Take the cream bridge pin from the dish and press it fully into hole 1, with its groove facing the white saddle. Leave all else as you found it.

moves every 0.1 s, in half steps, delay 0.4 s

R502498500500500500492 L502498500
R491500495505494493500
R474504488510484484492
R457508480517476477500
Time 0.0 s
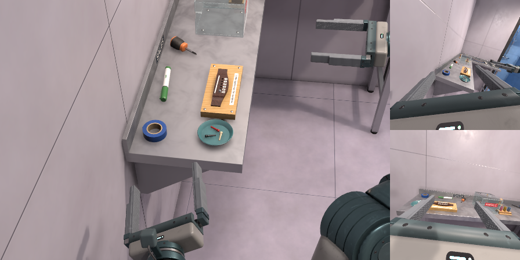C546 R573710533403507525524499597128e680773489 L482708422495507600591459507128e524772322

R448510475520470471492
R446512475522468469500
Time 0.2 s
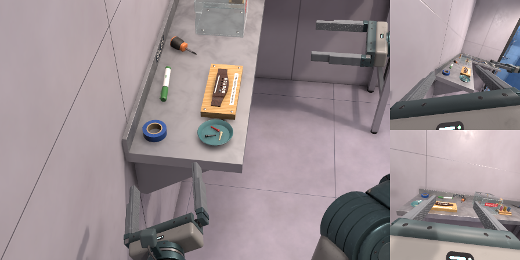C546 R573710532403508524524498597120e680773489 L482708422495507600591459507128e524772322

R448510475524466468492
R448512475524466468500
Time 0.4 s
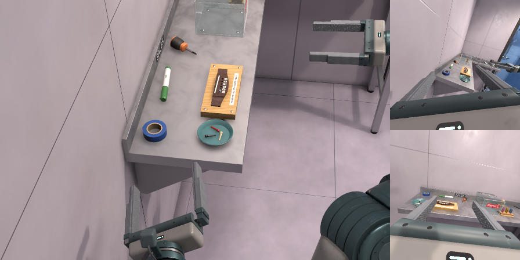C546 R570710531403512519518493598112e680770493 L482708422495507600591459507128e524772322

R450512475523466466492
R450512475521468467500
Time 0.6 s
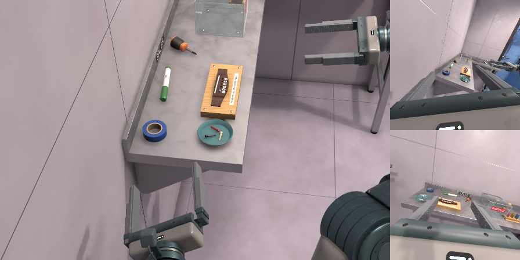C546 R565712529403519512509487599104e679765499 L482708422495507600591459507128e524772322

R450512477521468467493
R450512477522468469500
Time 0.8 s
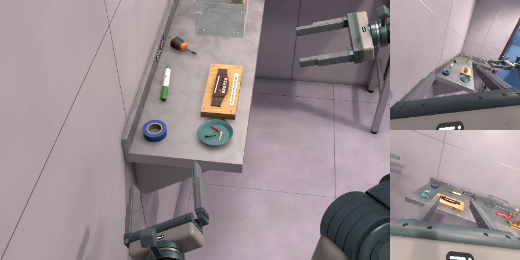C546 R562712528403525506501482598096e678762502 L482708422495507600591459507128e524772322

R450510477524466468493
R452510477524466468500
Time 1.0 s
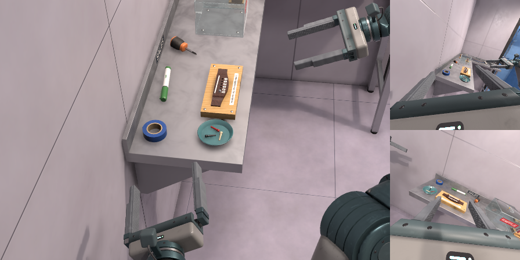C546 R557714526406534499490476597088e675756507 L482708422495507600591459507128e524772322

R452510479524466468497
R452510479524468468500
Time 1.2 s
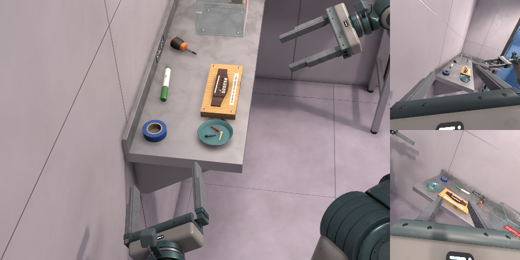C546 R552715524411544492477471593081e669746514 L482708422495507600591459507128e524772322

R453510481524468468500
R453510481523468466500
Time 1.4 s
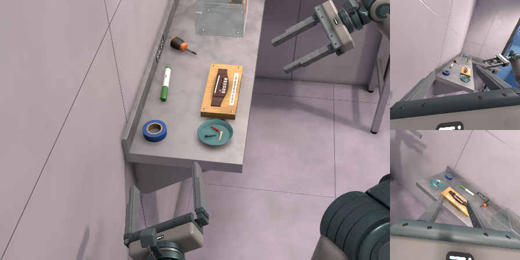C546 R548716522416552487466467588074e664740517 L482708422495507600591459507128e524772322

R453510481523468466500e408416507
R453510482521468467500
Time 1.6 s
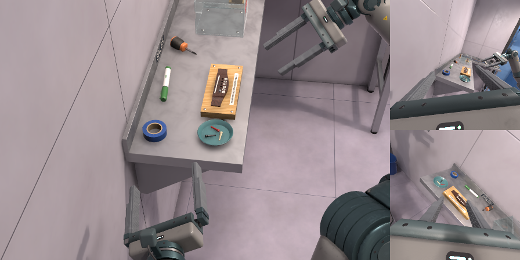C546 R544717521422560483455466583071e658734520 L482708422495507600591459507128e524772322

R455508480522468469500
R455508482524468468500
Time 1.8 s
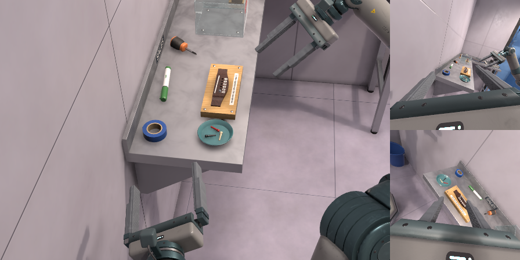C546 R540718519429568480445465576071e652727522 L482708422495507600591459507128e524772322

R455508482524468468500
R455508484524468468500
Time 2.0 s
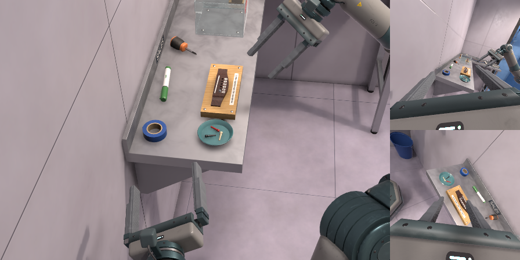C546 R536719518438575479435466569071e644720522 L482709422495507600591459507128e524772322

R455506484524468468500
R456506486524468468500e406400461
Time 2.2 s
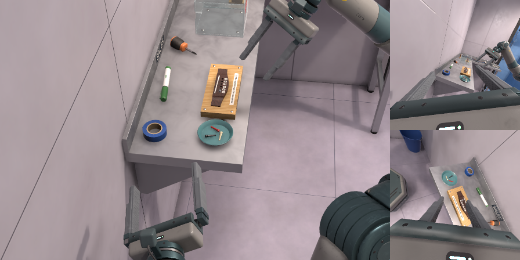C546 R532720517447582478427469560071e637714521 L482709422495507600591459507128e524772322

R456506486524468468500e409392455
R456506488524468468500e407388445 Le498500502
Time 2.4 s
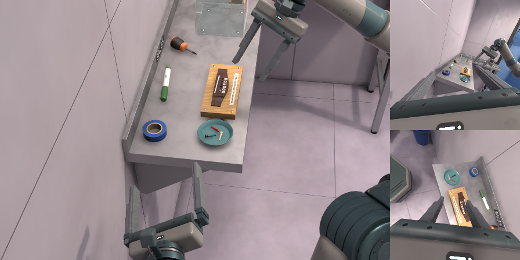C546 R528721515456587479419472552071e630707520 L482708422495507600591459507128e524772322

R456504488524468468500e403392427
R462510489524468470500e400404419
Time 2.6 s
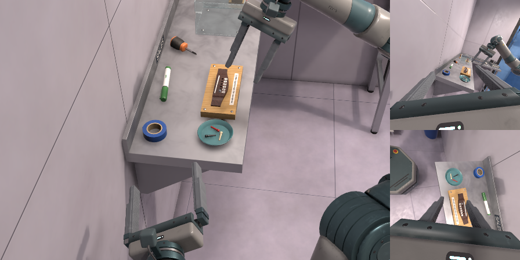C546 R524722514466592480413476542071e622700517 L482708422495507600591459507128e524772322

R471522494524468470500e407428412
R484528498521472475500
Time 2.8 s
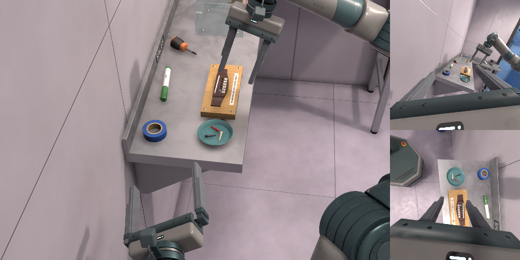C546 R521723513476596483407482533071e615691513 L482709422495507600591459507128e524772322

R494526501516480482500
R500516502
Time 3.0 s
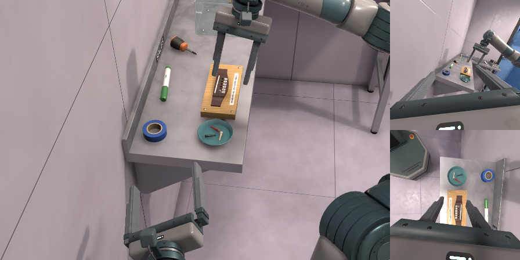C546 R517723512486598487403489524071e607683507 L482708422495507600591459507128e524772323

R502508500505494495500
R504502499
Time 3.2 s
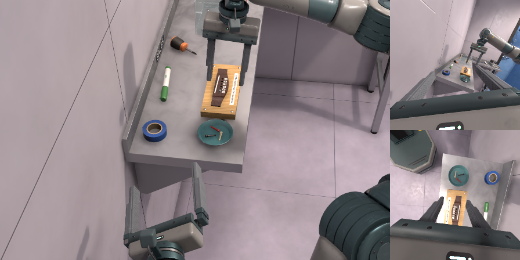C546 R515725512493599491402494517071e603680504 L482709422495507600591459507128e524772323

hold
hold
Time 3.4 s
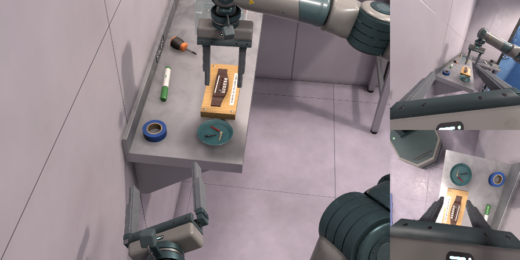C546 R515728512499600495401499511071e597677498 L482709422495507600591459507128e524772323

hold
hold
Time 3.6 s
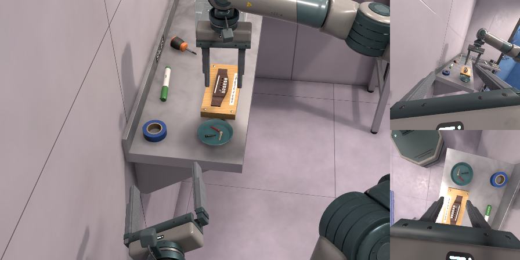C546 R515728512500600496400500509071e597677497 L482708422495507600591459507128e524772323

R506496497
hold
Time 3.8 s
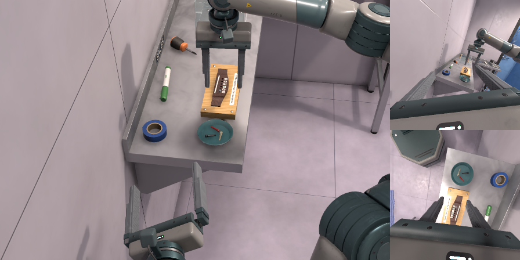C546 R515728512500600496400500509071e597677497 L482708422495507600591459507128e524772323

R506496497
hold
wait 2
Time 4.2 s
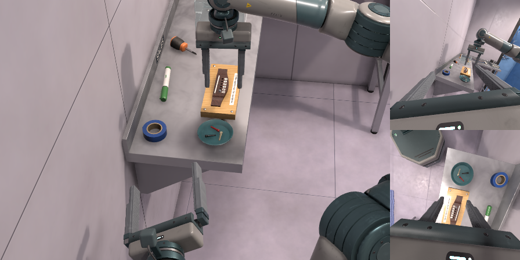C546 R515728512500600496400500509071e597677498 L482708422495507600591459507128e524772323

hold
hold
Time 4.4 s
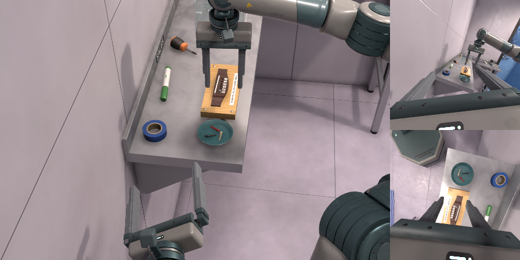C546 R515728512500600496400500509071e597677498 L482708422495507600591459507128e524772323

R500512474484500502484e493506497
R499528450470500502469e495522497
R496540430456500504500e492536497
R495544420450500505485
R494542418448500505500
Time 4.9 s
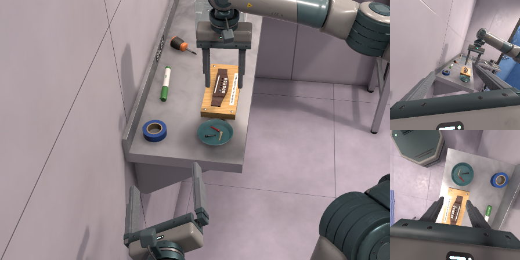C546 R515728511500600495400500509069e597678498 L482708422495507600591459507128e524772323

R494542418448498505490
R495540424452498505500
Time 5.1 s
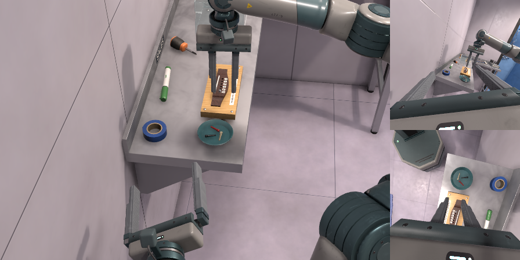C546 R514732506499599484400500509040e597680498 L482708422495507600591459507128e524772323

R495542434458498504500
R497540452470500502500
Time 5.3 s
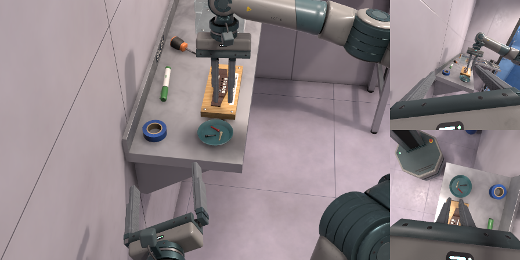C546 R514735500497596471400500509024e597684498 L482708422495507600591459507128e524772323

R500540470482500501500
R502530486
